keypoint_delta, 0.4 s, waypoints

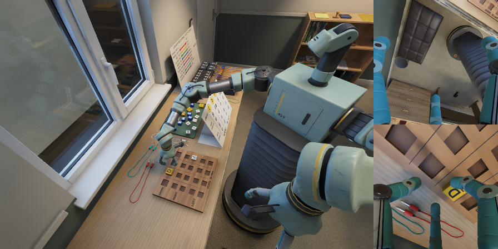R -157 940 580, -1 100 1, -10 1 -100, 53, tips 0 -34 146, 30 17 147, -30 17 147. L 183 468 115, 0 100 0, -59 0 81, 142, tips 0 82 147, 71 -41 147, -71 -41 147. Base. Camera 1820, -4 73 68, 100 6 0

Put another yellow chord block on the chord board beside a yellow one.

R516499661522497500507501511t500500500i499500500m500500500 L500499502499501500499501500 B500500500
